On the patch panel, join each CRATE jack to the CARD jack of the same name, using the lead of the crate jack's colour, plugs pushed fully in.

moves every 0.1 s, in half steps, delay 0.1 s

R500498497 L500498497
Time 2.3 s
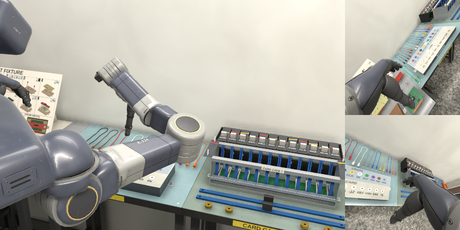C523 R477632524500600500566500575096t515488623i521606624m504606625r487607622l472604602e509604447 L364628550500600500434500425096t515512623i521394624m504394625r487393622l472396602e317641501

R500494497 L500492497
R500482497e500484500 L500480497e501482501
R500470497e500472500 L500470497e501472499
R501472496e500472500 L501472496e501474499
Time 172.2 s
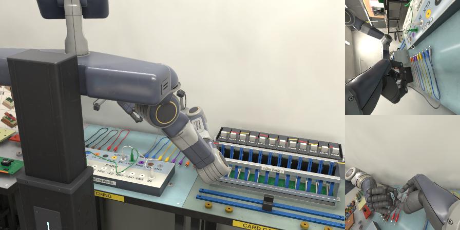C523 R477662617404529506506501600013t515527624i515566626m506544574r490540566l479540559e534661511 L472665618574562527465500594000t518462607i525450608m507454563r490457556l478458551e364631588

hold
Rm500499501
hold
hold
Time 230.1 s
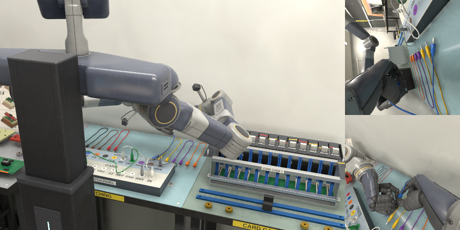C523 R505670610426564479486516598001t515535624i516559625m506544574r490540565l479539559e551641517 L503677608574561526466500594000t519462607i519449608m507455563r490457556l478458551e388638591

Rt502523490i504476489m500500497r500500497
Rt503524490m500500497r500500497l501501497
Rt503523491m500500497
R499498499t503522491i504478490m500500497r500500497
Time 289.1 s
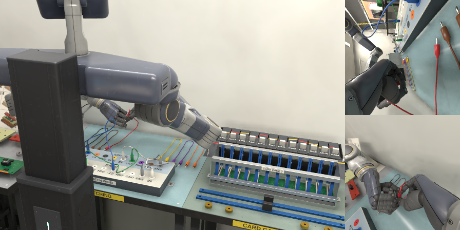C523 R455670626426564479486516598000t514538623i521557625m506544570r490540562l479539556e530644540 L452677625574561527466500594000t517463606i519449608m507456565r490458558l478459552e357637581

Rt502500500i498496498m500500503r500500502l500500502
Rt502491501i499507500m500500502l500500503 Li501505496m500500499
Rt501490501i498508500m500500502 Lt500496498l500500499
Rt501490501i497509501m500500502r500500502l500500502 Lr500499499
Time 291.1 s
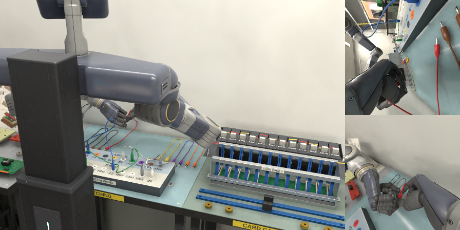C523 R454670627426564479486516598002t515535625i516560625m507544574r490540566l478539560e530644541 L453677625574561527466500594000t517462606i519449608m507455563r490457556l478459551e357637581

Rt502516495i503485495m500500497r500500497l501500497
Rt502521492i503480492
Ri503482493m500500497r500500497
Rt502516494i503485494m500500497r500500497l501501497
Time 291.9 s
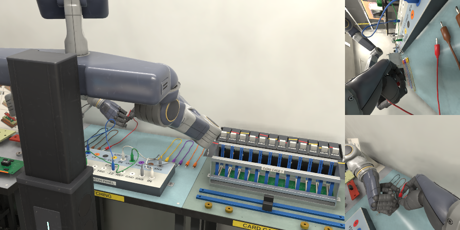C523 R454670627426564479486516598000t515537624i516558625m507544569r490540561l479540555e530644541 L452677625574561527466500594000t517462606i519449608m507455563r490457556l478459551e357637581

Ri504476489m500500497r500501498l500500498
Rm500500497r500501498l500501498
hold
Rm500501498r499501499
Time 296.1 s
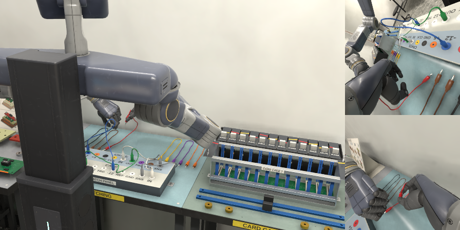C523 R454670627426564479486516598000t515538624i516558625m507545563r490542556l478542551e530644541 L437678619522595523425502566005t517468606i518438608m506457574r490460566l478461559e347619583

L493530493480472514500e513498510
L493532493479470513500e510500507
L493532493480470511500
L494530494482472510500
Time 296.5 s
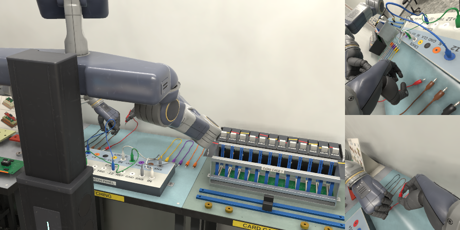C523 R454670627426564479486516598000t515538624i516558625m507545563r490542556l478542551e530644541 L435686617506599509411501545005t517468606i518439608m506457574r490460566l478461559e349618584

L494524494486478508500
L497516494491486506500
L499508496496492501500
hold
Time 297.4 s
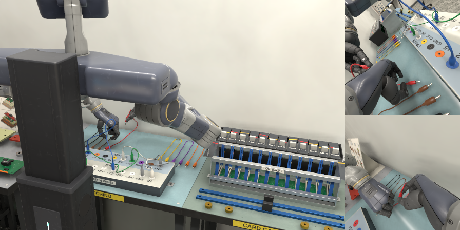C523 R454670627426564479486516598000t515538624i516558625m507545563r490542556l478542551e530644541 L434691616500600500405500531005t517468606i518439608m506457574r490460566l478461559e350620584

L496506490501526501500
L493508487501534501500e524502516
L493510484501536504500e525496517
L493510484501538504500e527500516
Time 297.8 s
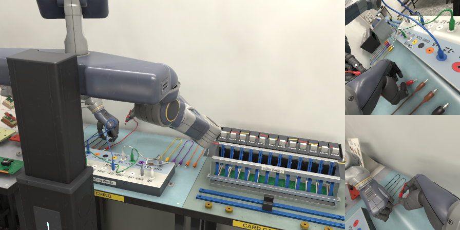C523 R454670627426564479486516598000t515538624i516558625m507545563r490542556l478542551e530644541 L432693614499600501414499551005t517468606i518439608m506457574r490460566l478461559e352620586

L492508486503538503500e525502514
L492508486503538503500e524502513
L493510484503538503500e525500514
L493512484501534501500e524502513
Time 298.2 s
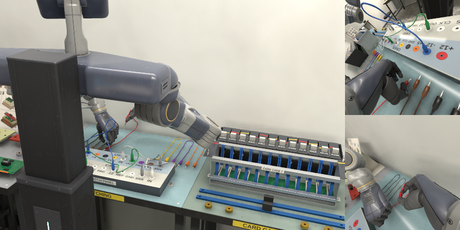C523 R454670627426564479486516598000t515538624i516558625m507545563r490542556l478542551e530644541 L431695611497600503432496573005t517468606i518439608m506457574r490460566l478461559e357620589

L494522489501526501500e523508509
L496530493501516501500
L499528496501508501500
L500520497
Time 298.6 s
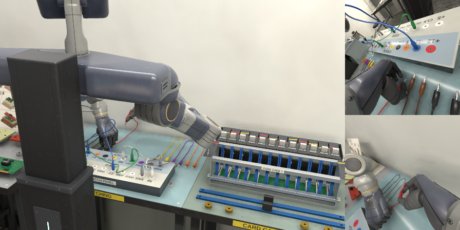C523 R454670627426564479486516598000t515538624i516558625m507545563r490542556l478542551e530644541 L429700610497600505446495584005t517468606i518439608m506457574r490460566l478461559e361621590

L500510497
hold
hold
hold
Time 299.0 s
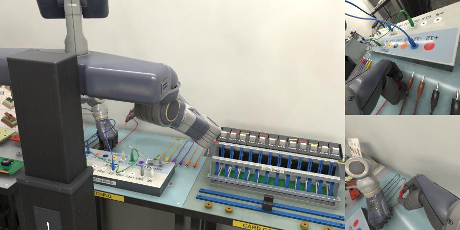C523 R454670627426564479486516598000t515538624i516558625m507545563r490542556l478542551e530644541 L429703610497600505446494584005t517468606i518439608m506457574r490460566l478461559e362623590

hold
Lt500495500i500505500
hold
hold
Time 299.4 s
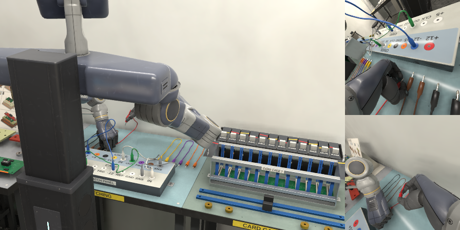C523 R454670627426564479486516598000t515538624i516558625m507545563r490542556l478542551e530644541 L429702610497600505446494584002t517466607i518441608m506457574r490460566l478461559e362623590

Li501505500
Li501505500
Lt501499500i501505500
L501500499t500498500i500505499
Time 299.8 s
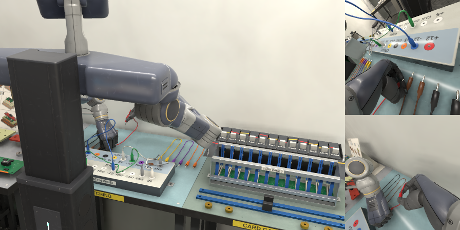C523 R454670627426564479486516598000t515538624i516558625m507545563r490542556l478542551e530644541 L429702609497600505446494584000t517463607i519446608m506457574r490460566l478461559e362623590

Lt500500499i500502499
Lt500498498i500503498m500500498r500499498l501500498
L500502497m500500497r500500497
Lt501496498i501504498m500500497l501500497
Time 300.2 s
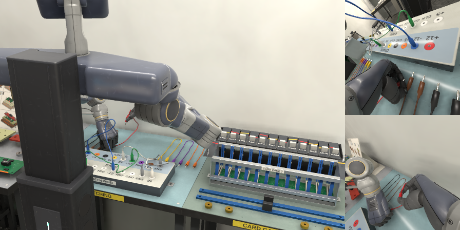C523 R454670627426564479486516598000t515538624i516558625m507545563r490542556l478542551e530644541 L430703610497600505446494584000t517463606i519448608m506457573r490460565l479461559e362623590

Lm500500497r500500497
Lm500500497r500500497l500500498
R500498497 Lt500496498m500500497l500500498
Lt500495498i500504498m500500497r500500497l500500498
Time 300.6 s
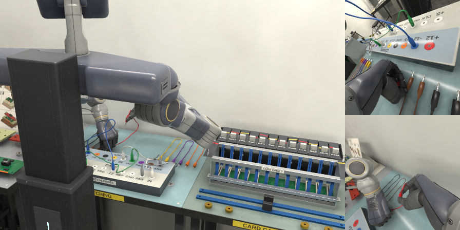C523 R454670627426564479486516598000t515538624i516558625m507545563r490542556l478542551e530644541 L430703609497600505446494584000t518463606i520449607m506456569r491460561l479461556e362623590

hold
Lm500500497r500499497l500499498
hold
Li501505497m500500497l500499498
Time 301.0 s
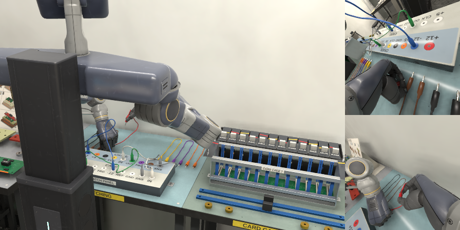C523 R454670626426564479486516598000t515538624i516558625m507545563r490542556l478542551e530644541 L429703609497600505446494584000t518462606i519449607m506456566r491460558l479460553e362623590

Lr499499498l500499498
hold
Lm500499498r499499499l500499499
hold
L500496500r500498499
L499478499500500497500
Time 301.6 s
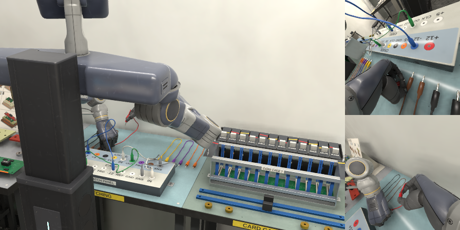C523 R454670627426564479486516598000t515538624i516558625m507545563r490542556l478542551e530644541 L429703609497600505446494584000t518462606i519449608m506455563r490458556l478458551e362623590

R500494494 L496458501501502493500
R494480483504498496500 L489446506506506483500
R487464467507494493500 L482442510510510473500e453488479
R479450445510492487500 L477448511511512466500e448494470
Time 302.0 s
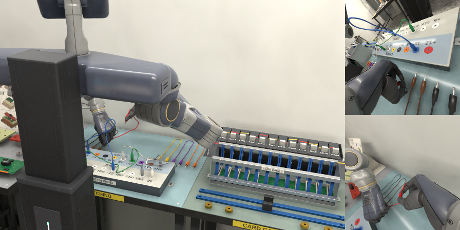C523 R454667624428566480485514598000t515538624i516558625m507545563r490542556l478542551e531644540 L428694611507600507448497586000t518462606i519449608m506455562r490457556l478458551e357621588

R472448424513490484500 L479456510513512465500
R466466409511490486500 L482464510514510466500
R464486401510490487500e520504475 L483470508516510468500
R462496397510490487500e517506475 L483476508516508468500
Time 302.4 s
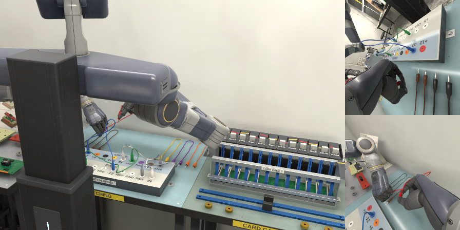C523 R447659608437575481480508598000t515538624i516558625m507545563r490542556l478542551e536643537 L425684614533593516455500589000t518462606i519449608m506455562r490457556l478458551e346622581

R461498395510490490500e511510477 L484480507517508466500
R461498395510492490500 L484484507516508465500
R462498397510492487500 L486484508514508466500
R462498397510490487500e492508500 L486488508514508466500
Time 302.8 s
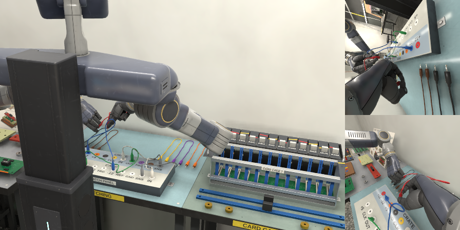C523 R439659585444582484475502597000t515538624i516558625m507545563r490542556l478542551e539645531 L422680616557579524461501592000t518462606i519449608m506455562r490457556l478458551e340628572

R461500398509490489500e487506507 L486490506513506470500
R464510404507492490500e482512507 L490492504510504476500
R471526419507494490500e480520500 L496494501507504484500
R483550452e490526479 L499498501504502493500
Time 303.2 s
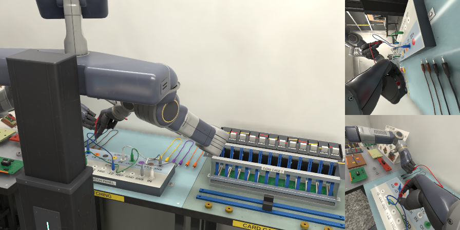C523 R431661565453587487469498595000t515538624i516558625m507545563r490542556l478542551e536648532 L420677618573563527465500594000t517462606i519449608m506455562r490457556l478458551e338635566

R494570480501496499500e503528458 L501498499
R501574493e511522455
R503564497e507516465
R501548499e503510477
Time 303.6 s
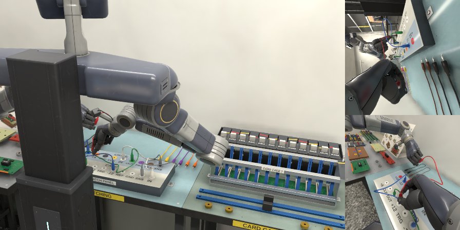C523 R430676560454588487467497594000t515538624i516558625m507545563r490542556l478542551e536653525 L420677618574561527466500594000t517462606i519449608m506455562r490457556l478458551e338636565

R500530497e501506487
R500514497e500502494
Re500500497
hold
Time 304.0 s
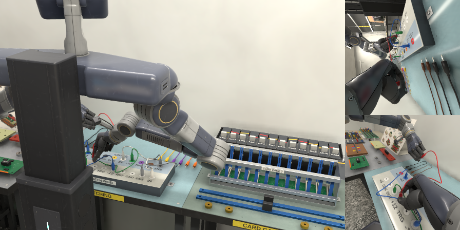C523 R430681560454588487467497594000t515538624i516558625m507545563r490542556l478542551e536655521 L420677618574562527466500594000t517462606i519449608m506455562r490457556l478458551e338636565

hold
hold
hold
hold
R501500504
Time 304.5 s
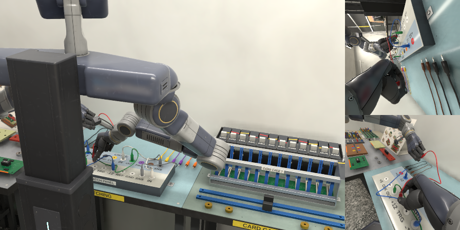C523 R430681560454588487467497594000t515538624i516558625m507545563r490542556l478542551e536655521 L420677618574562527466500594000t517462606i519449608m506455562r490457556l478458551e338636565

R503500508499502499500
R503502506
R503506500
R501506493
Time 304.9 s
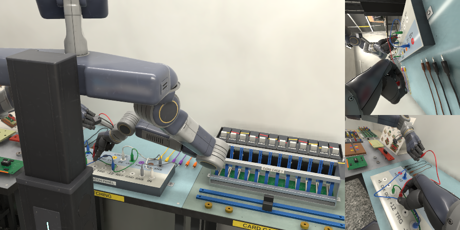C523 R430682562455588486468498595000t515538624i516558625m507545563r490542556l478542551e536655522 L420677618574562527466500594000t517462606i519449608m506455562r490457556l478458551e338636565

R500500489
hold
hold
hold
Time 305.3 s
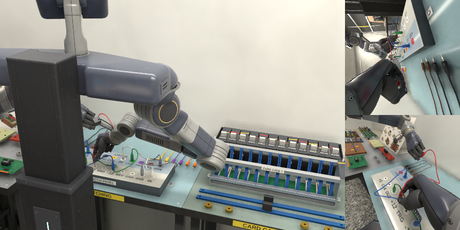C523 R430682561455588487468498595000t515538624i516558625m507545563r490542556l478542551e536655521 L420677618574562527466500594000t517462606i519449608m506455562r490457556l478458551e338636565

hold
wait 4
R501498496
R501500496
R501504496
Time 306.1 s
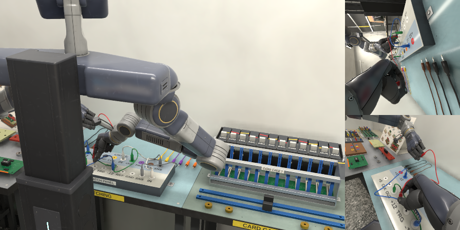C523 R430682561455588486468498595000t515538624i516558625m507545563r490542556l478542551e536655520 L420677618574562527466500594000t517462606i519449608m506455562r490457556l478458551e338636565

R503508497
R501508499
R501506499
R500506497
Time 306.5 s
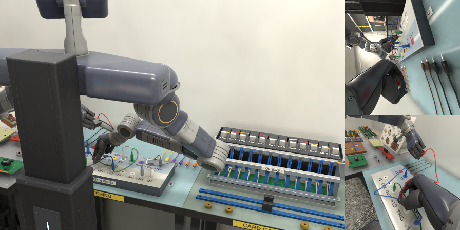C523 R430684561455588486468498595000t515538624i516558625m507545563r490542556l478542551e536656520 L420677618574562527466500594000t517462606i519449608m506455562r490457556l478458551e338636565

R500506497 Lt501496499
hold
hold
hold
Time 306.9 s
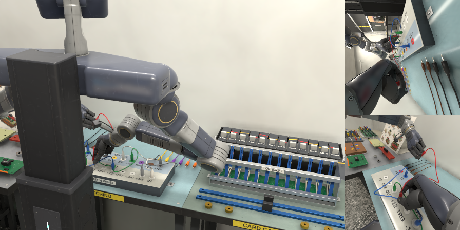C523 R430684560455588487468498595000t515539624i516558625m507545563r490542556l478542551e536656519 L420677618574562527466500594000t518462606i519449608m506455562r490457556l478458551e338636565

R501510499t504532484i506469483
R501516499t505534482i507466481
R503520497t505535481
R501518499
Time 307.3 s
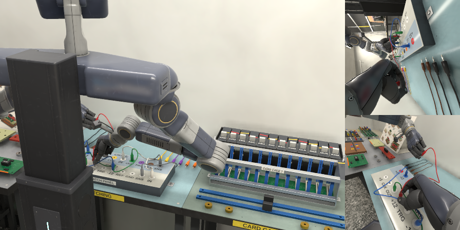C523 R430685560455588487468498595000t515539624i516558625m507545563r490542556l478542551e536656519 L420677618574562527466500594000t518462606i519449608m506455562r490457556l478458551e338636565

R501520499i507466480
R503522497
R503524497
R501524499
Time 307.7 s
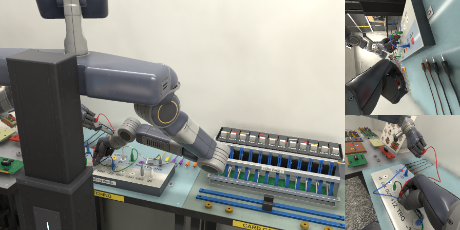C523 R430686561454588487468497595000t516539624i516558625m507545563r490542556l478542551e536656518 L420677618574562527466500594000t518462606i519449608m506455562r490457556l478458551e338636565

R501524499
R501524496499500496500
R501524496
hold
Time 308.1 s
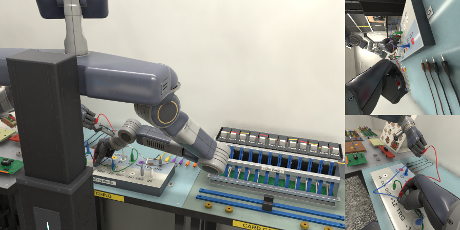C523 R430688561454588487468497595000t517539624i516558625m507545563r490542556l478542551e536656517 L420677618574562527466500594000t518462606i519449608m506455562r490457556l478458551e338636565

R500518497
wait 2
R500508497499500499500t502531484i506469483m500500501l500500501
R503502497500500500500t500516493i503483493m500498503r500499502l501499503
R503502497t499496499i500501499m500499506r500498507l501498507
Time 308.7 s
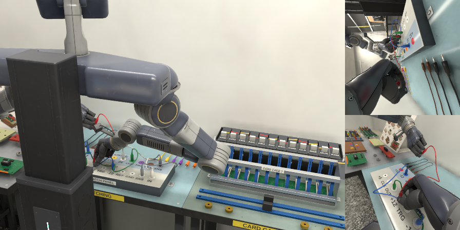C523 R430687561454588487468497595000t517539624i516558625m507545563r490542556l478542551e537656517 L420677618574562527466500594000t518462606i519449608m506455562r490457556l478458551e338636565

R500502497501500499500t498489500i498508500m499499506r500498505l500498505
Rt498488501i498509501m499500505l500499503 Li501506496
Rt498490501i498508501r500500502l500500502
Rt499496501i499505501m500500502
